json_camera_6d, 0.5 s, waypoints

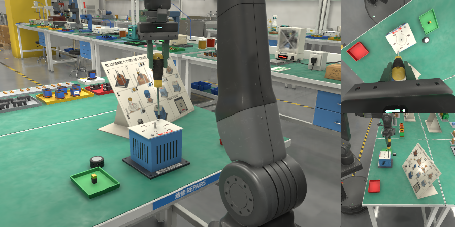R -37 -147 969, 0 95 32, -97 8 -24, 31. Base. Camera 469, 1 -95 -32
{"arm": {"position": [-0.037, -0.147, 0.969], "rotation": [0.252, 0.313, -0.916, -0.968, 0.079, -0.240], "gripper": 0.031}, "base": [0.000, 0.000, 0.000]}

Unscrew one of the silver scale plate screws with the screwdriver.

{"arm": {"position": [-0.038, -0.152, 0.969], "rotation": [0.010, 0.330, -0.944, -1.000, -0.003, -0.012], "gripper": 0.021}, "base": [0.000, 0.000, 0.000]}
